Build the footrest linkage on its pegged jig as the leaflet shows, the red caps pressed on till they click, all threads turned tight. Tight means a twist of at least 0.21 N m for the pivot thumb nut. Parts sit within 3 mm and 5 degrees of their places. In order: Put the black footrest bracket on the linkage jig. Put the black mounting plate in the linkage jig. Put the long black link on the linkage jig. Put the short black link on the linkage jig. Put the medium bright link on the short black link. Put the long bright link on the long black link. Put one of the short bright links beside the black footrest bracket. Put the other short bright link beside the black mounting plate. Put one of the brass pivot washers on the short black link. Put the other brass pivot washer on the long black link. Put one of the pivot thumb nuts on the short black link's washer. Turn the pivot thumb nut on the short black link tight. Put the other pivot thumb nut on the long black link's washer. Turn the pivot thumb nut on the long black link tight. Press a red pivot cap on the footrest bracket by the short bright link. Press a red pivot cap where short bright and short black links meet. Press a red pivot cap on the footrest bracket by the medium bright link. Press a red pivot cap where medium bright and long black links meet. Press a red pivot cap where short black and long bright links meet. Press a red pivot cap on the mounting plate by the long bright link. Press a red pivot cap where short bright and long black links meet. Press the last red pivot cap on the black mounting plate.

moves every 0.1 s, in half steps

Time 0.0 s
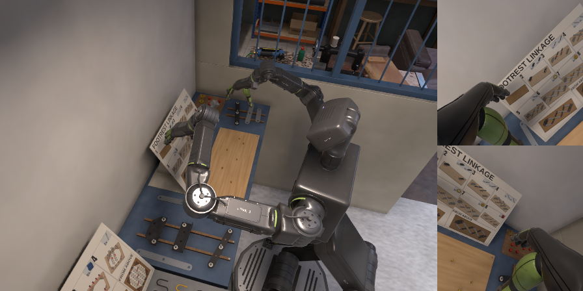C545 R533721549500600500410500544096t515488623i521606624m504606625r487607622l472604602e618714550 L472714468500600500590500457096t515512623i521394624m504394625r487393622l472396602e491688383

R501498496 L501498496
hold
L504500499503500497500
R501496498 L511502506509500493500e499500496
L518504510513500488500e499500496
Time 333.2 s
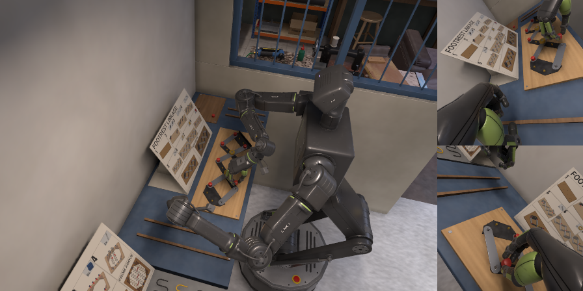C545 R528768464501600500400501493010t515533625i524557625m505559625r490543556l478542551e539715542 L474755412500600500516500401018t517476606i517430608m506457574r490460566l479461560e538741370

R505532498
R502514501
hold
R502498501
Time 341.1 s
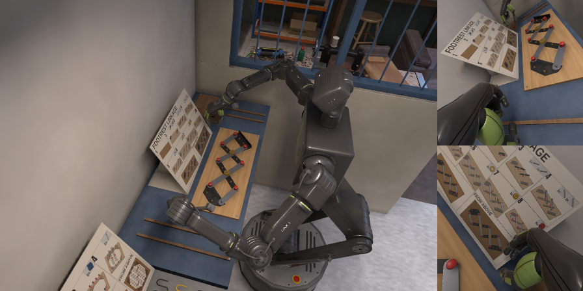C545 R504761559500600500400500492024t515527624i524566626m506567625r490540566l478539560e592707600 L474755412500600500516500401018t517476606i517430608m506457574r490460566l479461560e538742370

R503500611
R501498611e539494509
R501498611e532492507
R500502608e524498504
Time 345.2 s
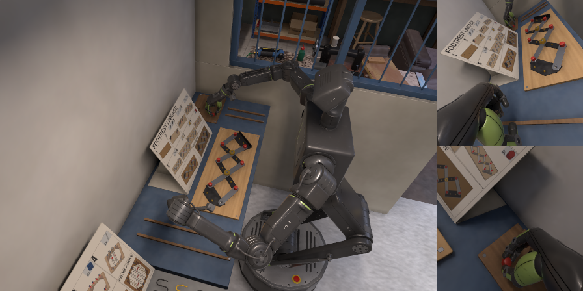C545 R504777594500600500400500492010t515534624i524558625m506559625r490540561l479539555e600711601 L474755412500600500516500401018t517476606i517430608m506457574r490460566l479461560e538741370

R503436484r500500497l500500498
R504428459
R506436428r500501498l500501498
R508454405e489480500
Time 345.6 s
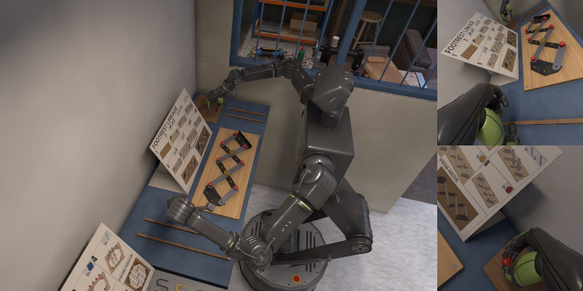C545 R504763583500600500400500492010t515534624i524558625m506559625r490541558l479540553e602708602 L475755412500600500516500401018t517476606i517430608m506457574r490460566l479461560e538741370

R507472394e479488495
R509484391t502512496r499501499l500501499e470496494
R509494389e461500491
R509498389e453500488
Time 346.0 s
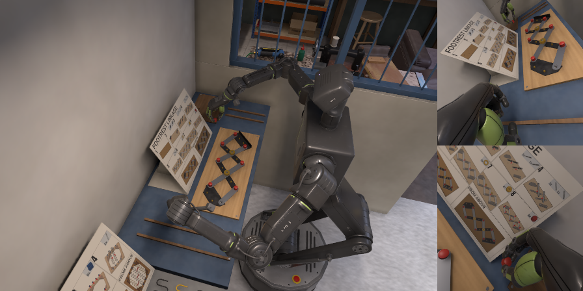C545 R506761559500600500400500492010t515534624i524558625m506559625r490542557l478541552e596706601 L474755412500600500516500401018t517476606i517430608m506457574r490460566l479461560e538741370

R509498389r500501499l500501499
R509496389
R509498391
R509498391
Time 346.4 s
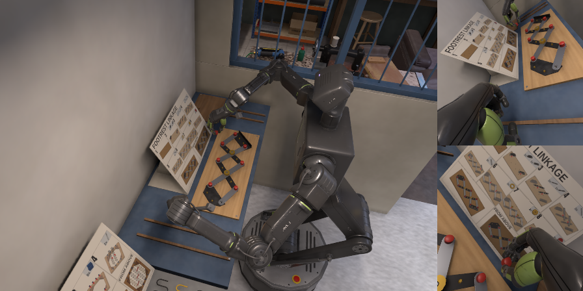C545 R507761536500600500400500492010t515534624i524558625m506559625r490542556l478542551e584707596 L474755412500600500516500401018t517476606i517430608m506457574r490460566l479461560e538741370

R509498391e420502457
R509498389e415500447
R509498389e417506441
R509498391e419508434
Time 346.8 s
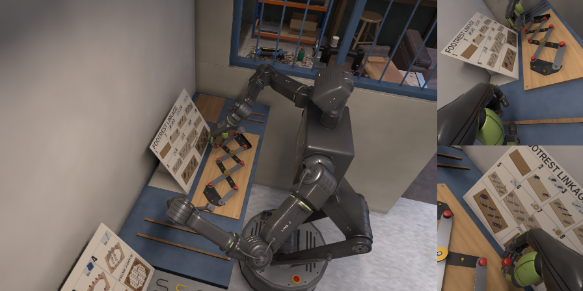C545 R508760512500600500400500492010t515534624i524558625m506559625r490542556l478542551e566708586 L474755412500600500516500401018t517476606i517430608m506457574r490460566l479461560e538741370

R508498393e421506423
R511500391e424502416
R511496391
R511496391
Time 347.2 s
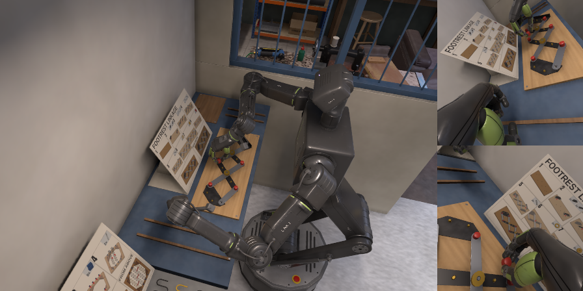C545 R509760488500600500400500492010t515534624i524558625m506559625r490542556l478542551e550709568 L474755412500600500516500401018t517476606i517430608m506457574r490460566l479461560e538741370

R510498393
R508498393e454504397
R508498393e461498393
R509498391
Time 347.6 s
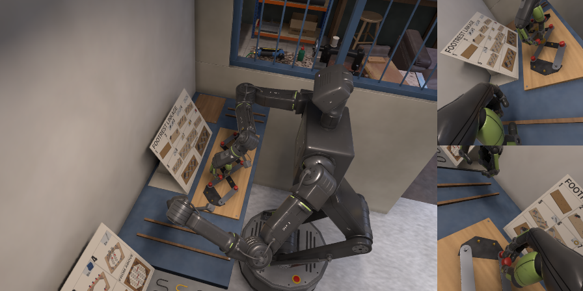C545 R510761464500600500400500492010t515534624i524558625m506559625r490542556l478542551e539710546 L474755412500600500516500401018t517476606i517430608m506457574r490460566l479461560e538741370

R510496393
R508508410
R507532439
R505546468e504544465
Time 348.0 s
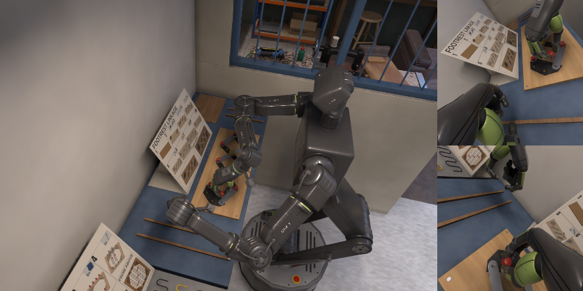C545 R511765447500600500400500492010t515534624i524558625m506559625r490542556l478542551e536713527 L474755412500600500516500401018t517476606i517430608m506457574r490460566l479461560e538741370

R501546490e509560486
R502534501e510550497
hold
hold
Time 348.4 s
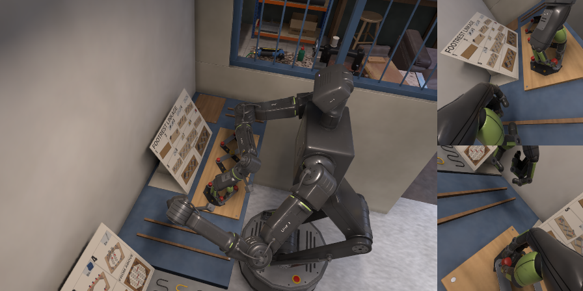C545 R511771446500600500400500492010t515534624i524558625m506559625r490542556l478542551e538722525 L474755412500600500516500401018t517476606i517430608m506457574r490460566l479461560e538741371

R502498501
R502498501
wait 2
R503498503
hold
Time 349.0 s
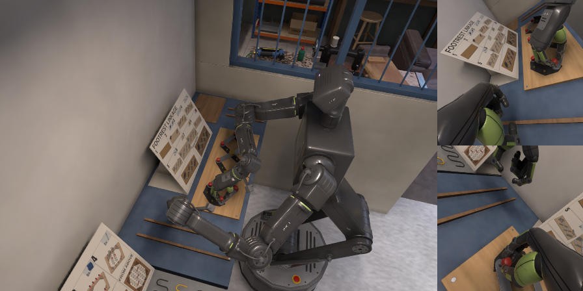C545 R511771446500600500400500492010t515534624i524558625m506559625r490542556l478542551e538722525 L474755412500600500516500401018t517476606i517430608m506457574r490460566l479461560e538741370

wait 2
R502500501
R503504503
R504506501
R504506501e503516497
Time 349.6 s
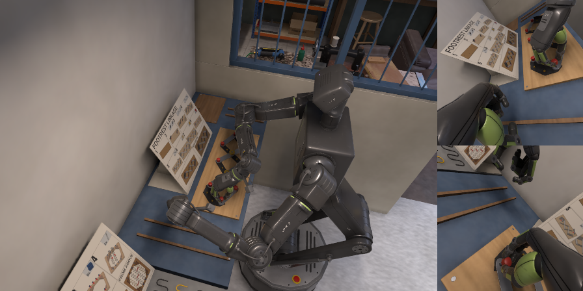C545 R512772446500600500400500492010t515534624i524558625m506559625r490542556l478542551e538722525 L474755412500600500516500401018t517476606i517430608m506457574r490460566l479461560e538741370

R504506501e505522498
R501506503t503512496i498493498r500501499e506524500
R502504501e506520496
R502506501
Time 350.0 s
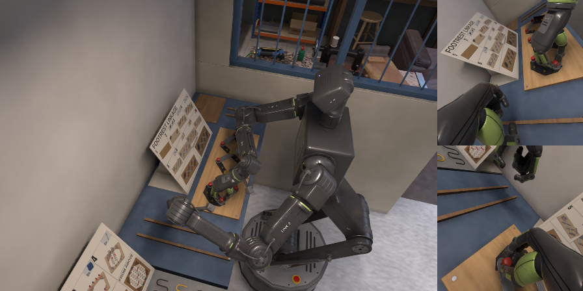C545 R512774446500600500400500492010t516534624i524558626m506559625r490543556l478542551e539727525 L474755412500600500516500401018t517476606i517430608m506457574r490460566l479461560e538741371

R502506501
R501506503
hold
R504500501
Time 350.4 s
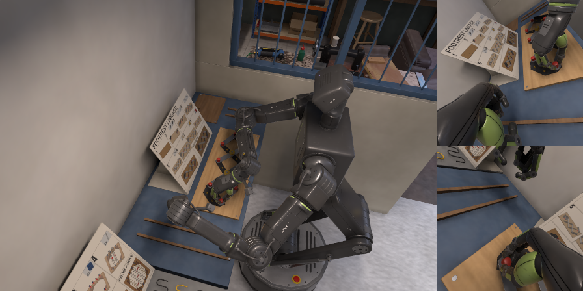C545 R511776446500600500400500492010t517534624i524559626m506559625r490543555l478542551e539728525 L474755412500600500516500401018t517476606i517430608m506457574r490460566l479461560e538741370

hold
Rt500512497
R502498501
Rt501518494i498489496m500492496r500500501
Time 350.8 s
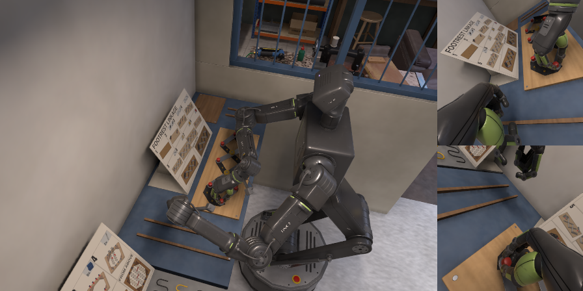C545 R512776446500600500400500492010t516534624i524558626m506559625r490543555l478542551e539728525 L474755412500600500516500401018t517476606i517430608m506457574r490460566l479461560e538741370

Rt502521492i497488496m500490496
R501500503t502522491i497487495m499489495
R502502501
R502502501r500500499
